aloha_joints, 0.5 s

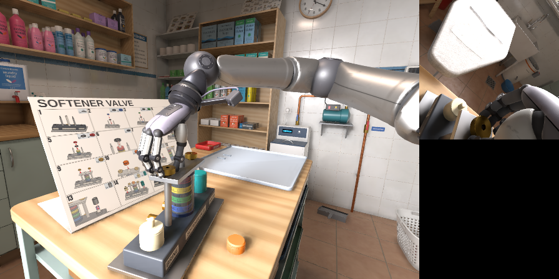R joints 116 51 71 103 -53 -58 -37, 467 -57 150, 0 0 -100, 18 98 0, 23, tips 13 22 105, 18 57 105, 4 57 105, -11 54 102. Torso joints 725. Base. Camera 232 201 271, 50 -85 -19, -86 -51 3
[2.028, 0.885, 1.248, 1.802, -0.918, -1.004, -0.640, 0.28, 0.013, 0.022, 0.105, 0.018, 0.057, 0.105, 0.004, 0.057, 0.105, -0.011, 0.054, 0.102, 0.725, 0.000, 0.000, 0.000]

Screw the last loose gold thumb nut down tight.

[2.029, 0.885, 1.247, 1.801, -0.917, -1.006, -0.643, 0.07, 0.013, 0.031, 0.102, 0.018, 0.054, 0.105, 0.004, 0.054, 0.105, -0.011, 0.052, 0.102, 0.725, 0.000, 0.000, 0.000]
